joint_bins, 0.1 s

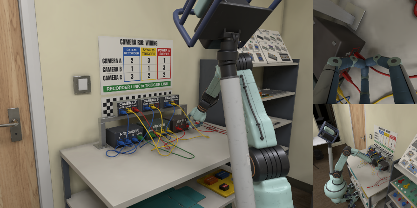R joints 31 13 101 44 31 119, 542 -231 882, 55 -1 -83, -83 2 -55, 1, tips 0 -7 130, 8 5 134, -8 5 134. Torso joints 91. Base. Camera -403 773 1296, 77 -61 -20, -62 -79 0

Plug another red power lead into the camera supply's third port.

127 129 127 127 128 129 0 128 128 128 128 128 128 128 128 128 128 128 128 128
